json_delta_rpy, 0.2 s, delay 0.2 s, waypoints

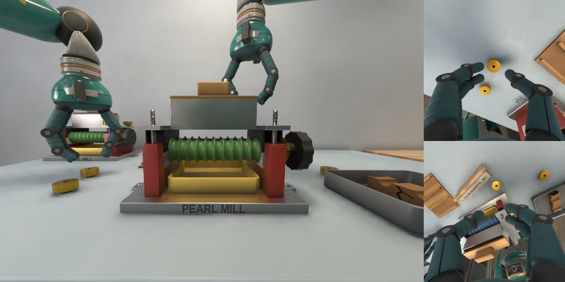R 516 -78 172, -1 1 -100, -44 -90 0, 38, tips 0 -28 145, 12 27 147, -12 27 147. L 476 262 54, 0 0 -100, 54 -84 0, 36, tips 0 27 145, 12 -26 146, -12 -26 146. Base. Head 1 6. Camera 187 1 106, 99 1 -10, 1 -100 0

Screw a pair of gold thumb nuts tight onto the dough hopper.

{"right": {"position": {"x": 15.1, "y": -12.8, "z": -32.0}, "rotation": {"roll": 0.0, "pitch": 0.0, "yaw": 10.0}, "grip": 0.27, "thumb": {"thumb_x": 0.0, "thumb_y": 4.0, "thumb_z": -1.0}, "index": {"index_x": 0.0, "index_y": -3.0, "index_z": -1.0}, "middle": {"middle_x": 0.0, "middle_y": -2.0, "middle_z": -1.0}}, "left": {"position": {"x": -0.6, "y": -1.2, "z": 0.7}, "thumb": {"thumb_x": 0.0, "thumb_y": -0.3, "thumb_z": -0.5}, "index": {"index_x": 0.0, "index_y": 0.2, "index_z": -0.1}, "middle": {"middle_x": 0.0, "middle_y": 1.5, "middle_z": -0.1}}, "base": {"forward": -0.1, "left": 0.2, "turn_left": 0.0}, "head": {"pan": -0.2, "tilt": 0.0}}
